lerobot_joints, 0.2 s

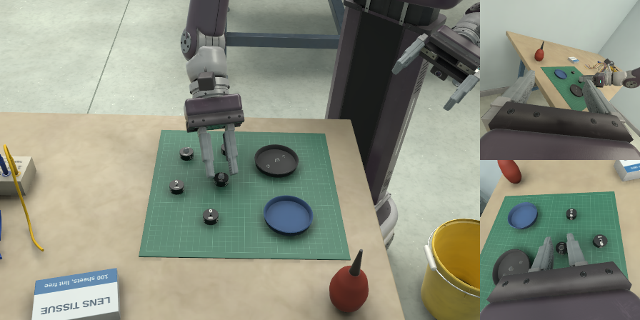R joints -17 66 24 69 125 35 23, 577 75 883, 44 62 -65, 82 -58 0, 29. L joints 90 70 37 131 -83 -85 136, 282 268 1007, 99 -1 -14, 2 -97 25, 94. Torso joints 817. Camera 1021 487 1464, -56 -47 -68, -66 75 3
{"right_j1.pos": -16.5, "right_j2.pos": 66.4, "right_j3.pos": 23.7, "right_j4.pos": 68.6, "right_j5.pos": 124.9, "right_j6.pos": 34.8, "right_j7.pos": 22.7, "right_grip.pos": 31, "left_j1.pos": 89.7, "left_j2.pos": 70.2, "left_j3.pos": 37.0, "left_j4.pos": 130.6, "left_j5.pos": -83.4, "left_j6.pos": -85.3, "left_j7.pos": 136.4, "left_grip.pos": 100, "t1.pos": 816.5}

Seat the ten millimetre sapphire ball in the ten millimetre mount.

{"right_j1.pos": -16.6, "right_j2.pos": 66.4, "right_j3.pos": 23.7, "right_j4.pos": 68.6, "right_j5.pos": 124.9, "right_j6.pos": 34.8, "right_j7.pos": 22.6, "right_grip.pos": 36, "left_j1.pos": 89.7, "left_j2.pos": 70.2, "left_j3.pos": 37.0, "left_j4.pos": 130.6, "left_j5.pos": -83.4, "left_j6.pos": -85.3, "left_j7.pos": 136.4, "left_grip.pos": 100, "t1.pos": 816.5}
